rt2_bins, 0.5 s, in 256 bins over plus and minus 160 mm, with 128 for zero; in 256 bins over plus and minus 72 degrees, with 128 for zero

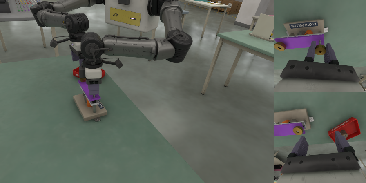R 488 18 158, 0 0 -100, -42 -91 0, 80. L 602 191 139, 0 0 -100, 72 69 0, 28. Base. Camera 1062 594 539, -75 -36 -55, -48 87 9

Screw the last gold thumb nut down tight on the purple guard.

0 128 128 128 128 128 128 37 128 128 123 128 128 129 255 128 128 128
